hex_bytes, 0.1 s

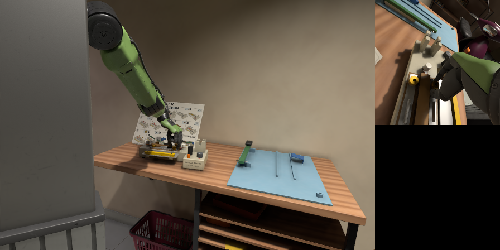R -53 336 1128, 0 100 -1, 85 0 -52, 14, tips 15 27 124, 15 67 125, 6 43 73, -10 40 65. Base. Camera 1235, 1 20 98, 100 -4 0

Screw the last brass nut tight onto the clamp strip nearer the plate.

8058087FD7F67E96B1DB6800800800800800800800800800800800800800800800
